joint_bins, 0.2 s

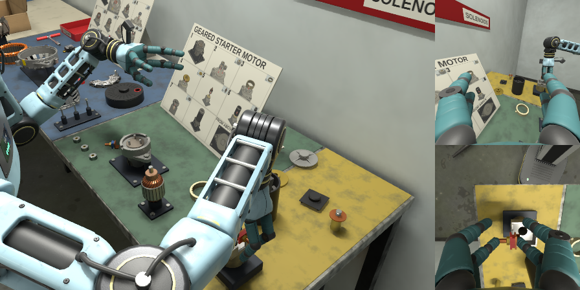R joints 71 51 -70 97 -97 104 118, 465 -253 974, -15 -4 -99, -28 96 0, 48, tips 19 -32 131, 19 32 131, -19 21 130, -19 -21 130. L joints 0 21 21 124 -87 69 -132, 479 207 1119, 59 -80 -7, -80 -60 8, 112, tips 19 66 131, 19 -66 131, -19 -66 131, -19 66 131. Torso joints 730. Base. Camera 235 -676 1533, 33 74 -58, 91 -40 0

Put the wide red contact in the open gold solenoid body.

127 128 127 128 127 126 127 109 128 128 128 128 128 128 128 128 128 128 128 128 128 128 128 128 128 128 128 255 128 128 128 128 128 128 128 128 128 128 128 128 128 128 128 128
